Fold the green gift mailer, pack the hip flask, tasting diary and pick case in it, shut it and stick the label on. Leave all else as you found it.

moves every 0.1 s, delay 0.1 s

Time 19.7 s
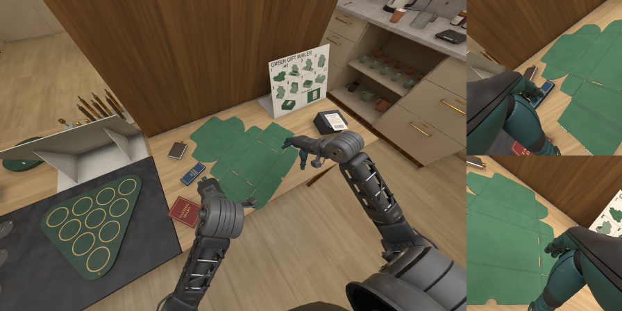C558 R564638337500600501452499588096t515488623i521606624m504606625r487607622e624627250 L487631291501600500547500412096t515512623i521394624m504394625r487393622e463643210 E472559

hold
R500497500 L500497500
R500490500e500491500 L500490500e500491501
R500483500e500482500 L500482500e500482500
R500480500e500478499 L500480501e500479499
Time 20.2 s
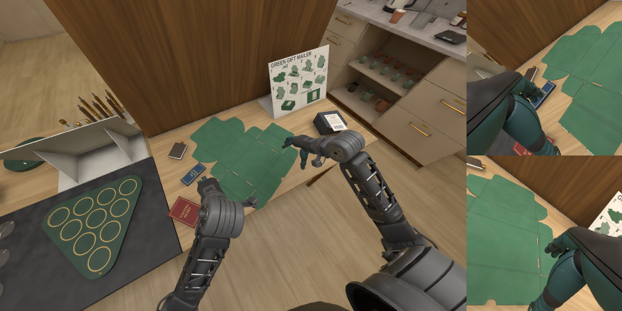C558 R563637337500600501452499588096t515488623i521606624m504606625r487607622e624627250 L487630291501600500547500412096t515512623i521394624m504394625r487393622e463642211 E472559

R500483500e500481499 L500484500e499481498
R500490500e499488499 L500490500e499488498
L500497500e500496499
hold
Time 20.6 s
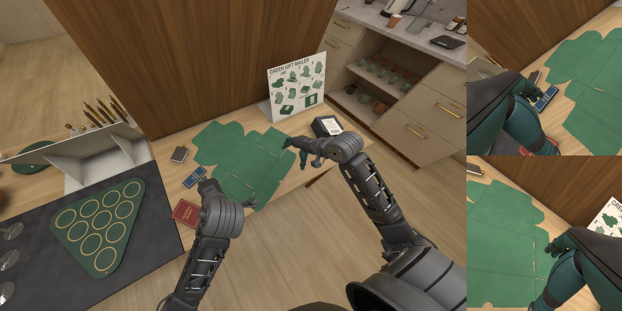C558 R563639337500600501452499588096t515488623i521606624m504606625r487607622e624627249 L487631291501600500547500412096t515512623i521394624m504394625r487393622e462643210 E472559

hold
L500499500
Rt500501500i500499500m500499500r500499500 Lt500499500i500501500m500501500r500501500
R488502494501496501500t500512501i500488501m500488500r500488500 L493503507500505500500t500489501i500512501m500512500r500512500e487499503
R469506486502489502500t500512501i500486501 L483508519500512500500t500488501i500514501e466496507
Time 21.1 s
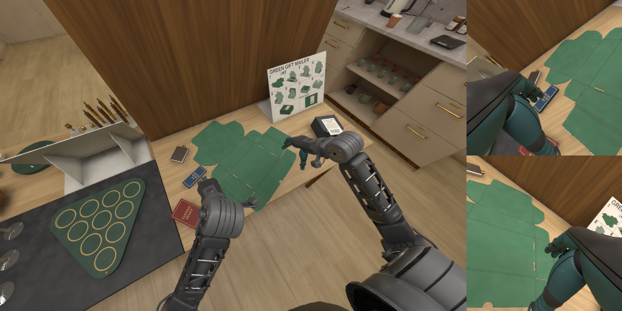C558 R563638337500600501452499588096t515489623i521604625m504605625r487606622e624627249 L487631291501600500546500411096t515511623i521396625m504395625r487394622e460643211 E472559

R455509480502485503500t500514501i500487501m500488500r500489500 L475511526500516500500t500486501i500513500m500512500r500512500e453492509
R452510479503484504500t500513500i500488500m500488500r500488500 L473511528500517500500t500487500i500512500m500512500r500512500e450489509
R454510479503484504500t500512500i500489500m500488500r500488500 L475511528500518499500t500488500i500512500m500512500r500512500e450485508
R455510479503484504500t500512500i500490500m500488500r500488500 L476511529501518499500t500488500i500512500m500512500r500512500e451482507
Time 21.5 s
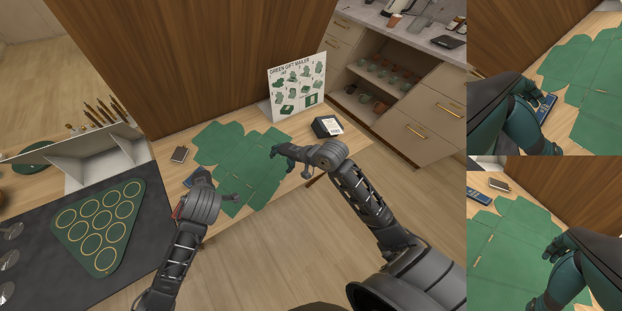C558 R547642330495600504436494577070t515505625i521588626m504591625r488591622e622629249 L478635300500600500528500404070t515495625i521412625m504410625r488409622e445639214 E472559

R453509479503484504500t500510500m500488500r500489500 L475512529501518499500t500489500i500512500m500512500r500512500e454479506
R453509479502484504500t500508499i500496499m500498499r500494500 L474512528501518500500t500490500i500505500m500510500r500510500e466482505
R454509479502484504500t500502500i500495500m500496500r500495500 L474512528500518500500t500498500i500504500m500505500r500505500e478486504
R455510479503484504500t500502500i500497500m500498500r500498500 L476512528500518499500t500498500m500503500r500503500
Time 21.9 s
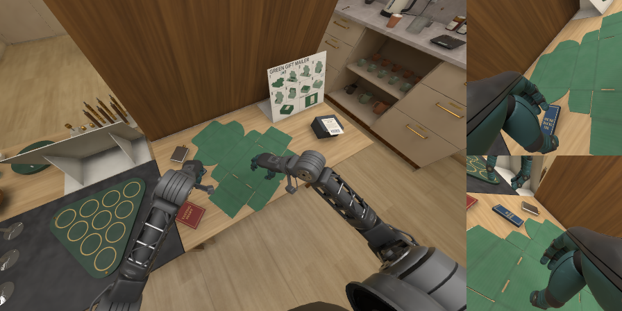C558 R524646320488599506419487556044t515519624i521577625m504578625r488577622e617632253 L466641314499600500497500400039t515480624i521426625m504426625r488426622e425630218 E472559

R455510479503484504500t501513498i500491499m500493499 L476512528501518499500i500503500
R454510479502485504500t500501500i500498500m500499500 L475512528501518500500t500490498i500506499m500504499
R466506485502489503500i500501500 L481509521501513500500t500496499i500503499m500502499
R485502494501495502500 L491504509t500501500i500498500m500499500
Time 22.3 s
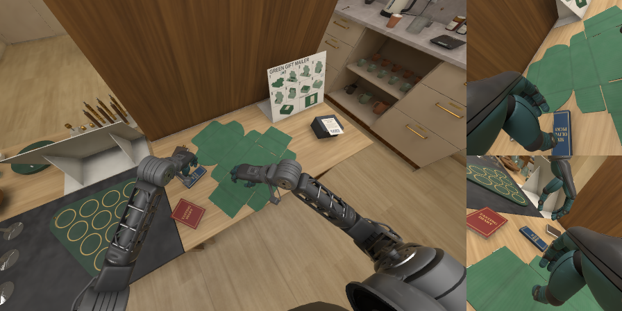C558 R504650311482598507409480536033t515524624i521571625m504574625r488575622e609636258 L455646326500600500471499404030t515476624i521431625m504429625r488428622e421624222 E472559

Lt500504501m500498501
R502501499 L502501499
Rt500499500
hold
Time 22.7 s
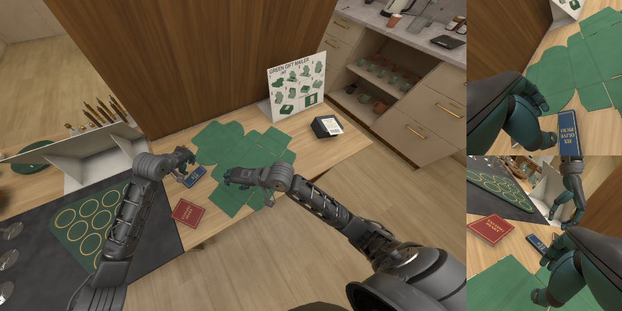C558 R502651310480598507408479534040t515520624i521574625m504575625r488575622e609636258 L454647327500600500469500405036t515478624i521428625m504428626r488428622e421624222 E472559

B500499498
B500496489
B500491473
B500484456
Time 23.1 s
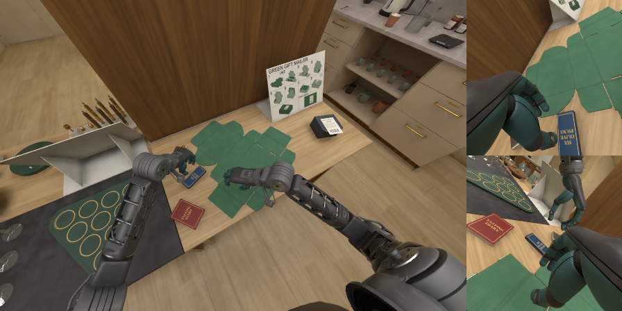C558 R502651310480598507408479534040t515519624i521574625m504575625r488575622e611636257 L454647327500600500469500405036t515479624i521428625m504428626r488428622e422624224 E472559

B501479443
B502477437
B503477437
B503480442
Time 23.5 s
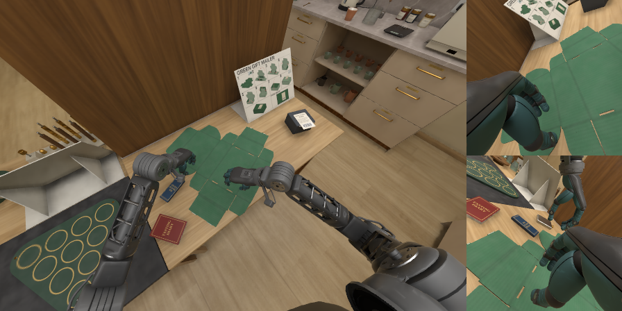C558 R502651310480598507408479534040t515519624i521574625m504575625r488575622e611636257 L455647327500600500469500405036t515479624i521428625m504428626r488428622e422624225 E472559

B503484453
B503490470
B501496488
hold
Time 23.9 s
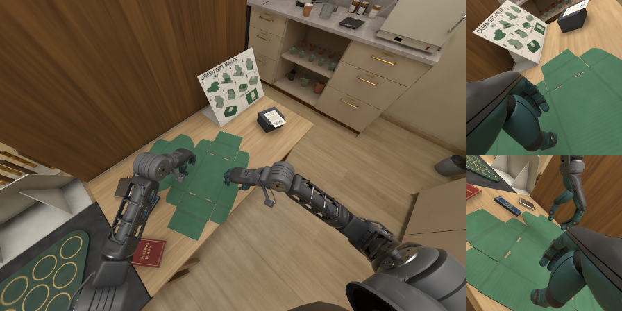C558 R502651310480598507408479534040t515519624i521574625m504575625r488575622e609636258 L455647327500600500469500405036t515479624i521428625m504428626r488428622e421624222 E472559

hold
hold
hold
hold
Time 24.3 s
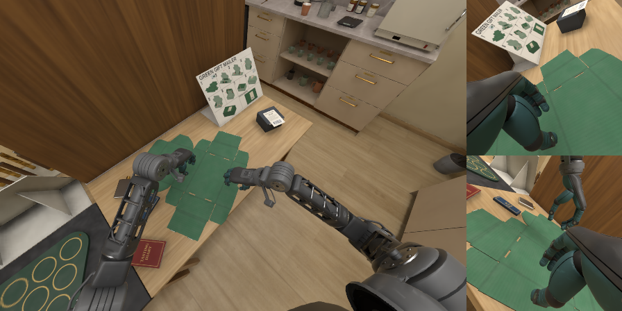C558 R502651310480598507408479534040t515519624i521574625m504575625r488575622e609636258 L454647327500600500469500405036t515479624i521428625m504428626r488428622e421624222 E472559

hold
E502500
E519501
E547502
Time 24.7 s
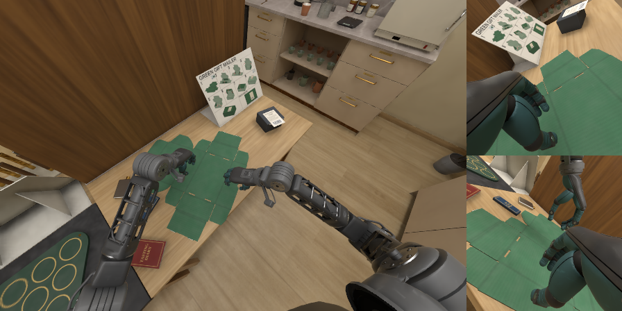C558 R502651310480598507408479534040t515519624i521574625m504575625r488575622e609636258 L455647327500600500469500405036t515479624i521428625m504428626r488428622e421624222 E472559

E577504
E594504
E590504
E564503
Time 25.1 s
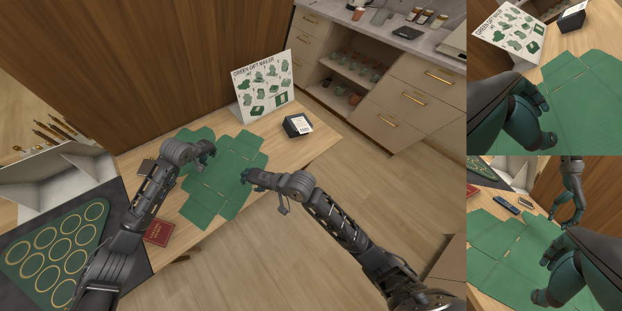C559 R522650307483598512420479557040t515519624i521574625m504575625r488575622e611636229 L480647336500600500445500416036t515479624i521428625m504428626r488428622e420624244 E487559

hold
hold
hold
hold
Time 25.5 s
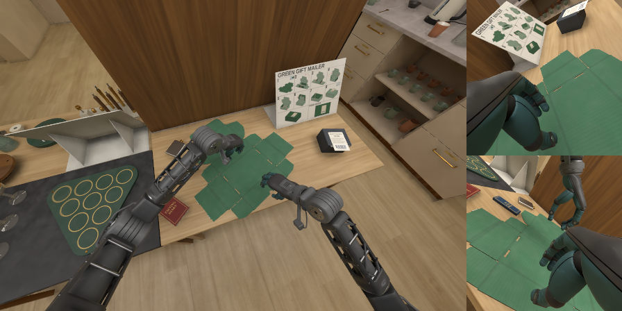C559 R537650301486598515435479573040t515519624i521574625m504575625r488575622e607636205 L503647339500600500429500430036t515479624i521428625m504428626r488428622e424624261 E500560

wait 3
Rt500498501i500503501m500498499
Rt500490502i498512502m500486492r500491496
Rt500480501i496522501m501475476r501473482
Rt500475499i495523499m502472461r502467462
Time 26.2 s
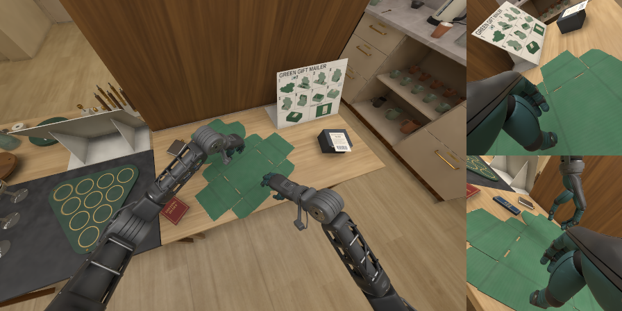C559 R537650301486598516435479573046t515513626i520582627m504565620r488569619e607636205 L503647339500600500428500430036t515479624i521428625m504428626r488428622e424624262 E500560

Rt500478497i496519496m502485462r502478456
Rm501495479r502491468
Rm500498492
Rm500499495r500499493
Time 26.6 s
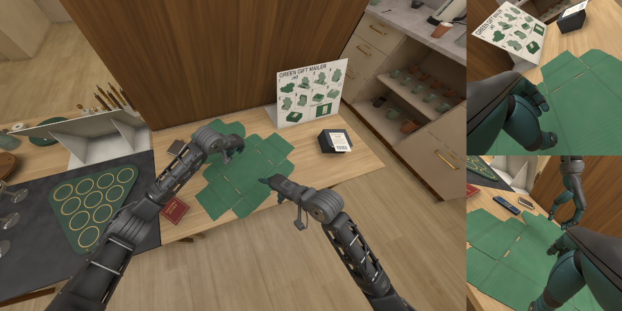C559 R537650301486598516435479573071t515489623i515605624m506544579r490540572e607636205 L503647339500600500428500430036t515479624i521428625m504428626r488428622e424624262 E500560

Rt501504501i500498501r500501495
R500508502t501516501i500488502m500501497 L502516500
R501518504499500499500 L504538500
R501525504498500498500t500512496i500487497 L505550499
